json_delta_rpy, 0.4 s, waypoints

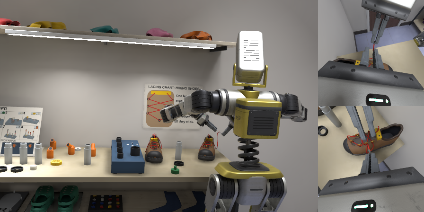R 462 -78 163, 38 45 -81, 88 -46 15, 4. L 491 -26 186, -21 -77 -61, -91 39 -17, 12. Base. Camera -1269 656 554, 98 -17 -13, -17 -98 6

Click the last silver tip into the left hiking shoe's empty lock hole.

{"right": {"position": {"x": 15.7, "y": 11.0, "z": 1.0}, "rotation": {"roll": 2.3, "pitch": -2.6, "yaw": 4.8}, "grip": 0.00}, "left": {"position": {"x": -6.2, "y": -19.5, "z": -12.3}}, "base": {"forward": -0.1, "left": 0.0, "turn_left": 0.0}}
